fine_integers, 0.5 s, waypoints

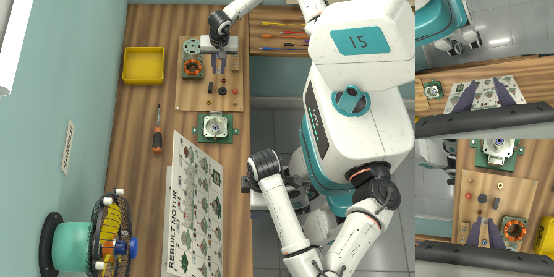R 340 -437 57, 0 0 -100, 99 -17 0, 20. L 338 177 283, 0 0 -100, 16 99 0, 51. Base. Camera 526 628 1578, -6 -46 -89, -99 14 -1
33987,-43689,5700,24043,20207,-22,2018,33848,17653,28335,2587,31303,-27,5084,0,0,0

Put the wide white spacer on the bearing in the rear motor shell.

37828,-24864,8049,24041,20234,-71,1000,33891,17659,28315,2589,31305,-32,5084,-11,0,1
